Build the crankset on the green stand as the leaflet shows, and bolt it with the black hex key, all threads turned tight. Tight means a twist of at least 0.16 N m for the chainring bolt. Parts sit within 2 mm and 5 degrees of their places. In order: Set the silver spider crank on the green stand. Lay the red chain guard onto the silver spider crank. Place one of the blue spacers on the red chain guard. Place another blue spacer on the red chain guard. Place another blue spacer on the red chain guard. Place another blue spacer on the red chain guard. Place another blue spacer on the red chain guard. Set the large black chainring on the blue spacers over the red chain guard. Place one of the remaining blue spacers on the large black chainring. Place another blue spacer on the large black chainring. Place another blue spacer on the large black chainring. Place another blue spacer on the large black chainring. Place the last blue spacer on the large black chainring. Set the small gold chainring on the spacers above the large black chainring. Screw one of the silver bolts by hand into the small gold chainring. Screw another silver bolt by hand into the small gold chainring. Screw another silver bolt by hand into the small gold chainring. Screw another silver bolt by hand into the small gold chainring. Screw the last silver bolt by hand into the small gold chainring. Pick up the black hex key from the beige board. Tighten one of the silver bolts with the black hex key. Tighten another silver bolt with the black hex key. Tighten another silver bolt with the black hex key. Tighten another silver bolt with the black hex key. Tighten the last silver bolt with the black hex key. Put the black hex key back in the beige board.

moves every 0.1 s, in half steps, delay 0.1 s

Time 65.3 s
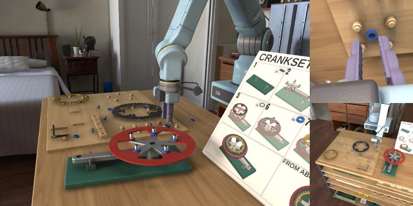C517 R508574445499600500462500593022e544451460

hold
hold
hold
hold
R501516502
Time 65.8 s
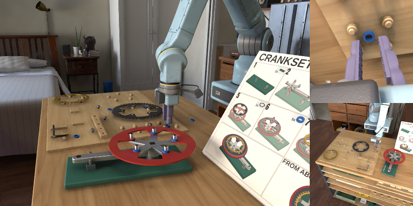C517 R508575445499600500465500593022e543451460

R499528503500498500490
R499522503
R500506500500500500500
hold
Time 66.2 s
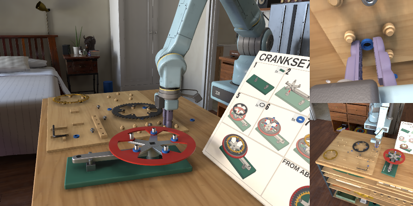C517 R508579446499600500464499593015e541454460

R500502500500500500494
hold
R500500500
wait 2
R500490500
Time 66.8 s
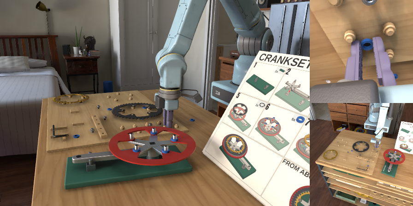C517 R508579446499600500464499593015e541454460

R498478497500496500500
R492468484500480500500
R483464466500458500500
R475464447500436500500
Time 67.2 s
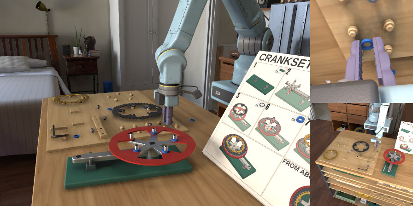C517 R507574443499600500454500589015e543451461

R466468434500420500500
R463470429500412500500
R464472426500408500500
R463470424500406500500
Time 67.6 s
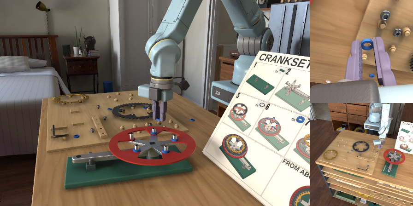C517 R498566427500600500407500538015e540453462

R464472426500408500500
R465472428498410501500
R466474429498412501500
R469478434500420500500
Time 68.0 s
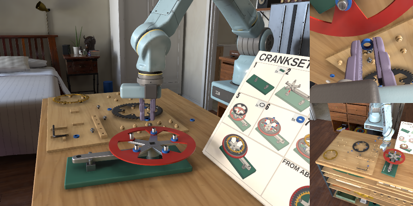C517 R491560413500600499402500479015e533460461

R472484442500428500500
R476490449499436498500
R479500459499448498500
R486512469500460500500
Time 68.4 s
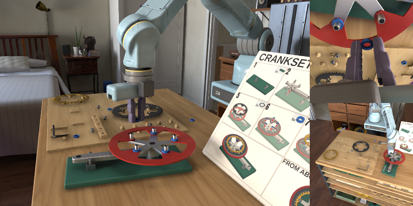C517 R486557401501600500426501433015e529470458

R490520480498474501500
R495516489498488501500
hold
hold
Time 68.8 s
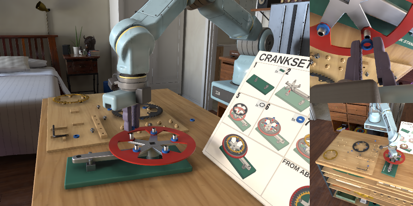C517 R484561397501600499438500422015e527475456

hold
hold
R500506500
R502512499
R502514499
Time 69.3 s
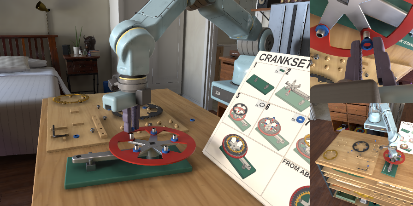C517 R484562397501600499437500422015e527475456

R500514500
R500518500
R500520500
R500514500
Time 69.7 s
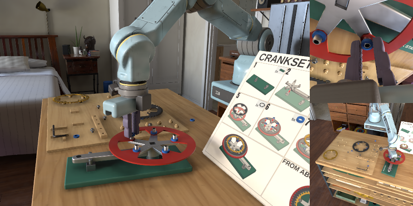C517 R484565397501600499437500422015e527477456

hold
R500500500
hold
R500500500500500500510
R500500500500500500507
hold
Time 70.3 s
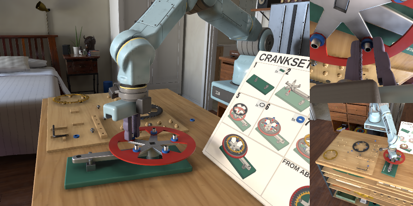C517 R484566397501600499437500422020e527477456

hold
R500498500
R501496502
R502490503
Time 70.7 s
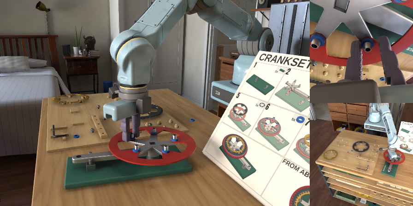C517 R484566397501600499437500422022e527477456

R501480502
R500474504500500500507
R495476522500502500500
R487484548500506500500
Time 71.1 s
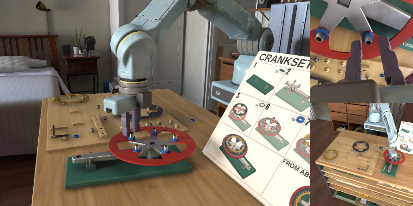C517 R484562398501600499437500422025e527473458

R478494572500510500500
R476504587500512500500
R476512595502514499500e487466548
R475514600502514499500
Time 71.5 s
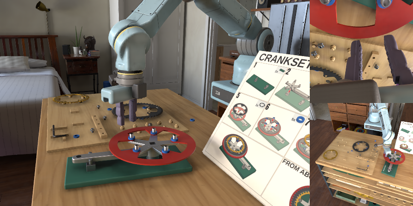C517 R479561418501600499430500428029e524465468

R474514596500512500500
R474514596500512500500
R474514598500514500500
R474514598500514500500
